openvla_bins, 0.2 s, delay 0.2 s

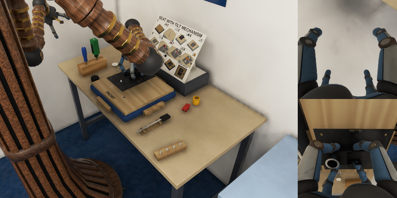R -85 -156 1512, 0 78 62, -99 -7 9, 74, tips 0 -45 178, 41 -3 177, -4 48 178, -48 4 178. L -671 -538 1785, -11 6 99, 28 96 -3, 195, tips 0 110 179, 110 0 179, 0 -110 179, -110 0 179. Base. Camera 1772, -2 -78 -62

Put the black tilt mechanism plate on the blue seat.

129 142 139 127 130 130 77 127 128 128 128 128 128 128 128 128 129 128 127 128 128 128 128 128 128 255 128 128 128 128 128 128 128 128 128 128 128 128 128 128 128
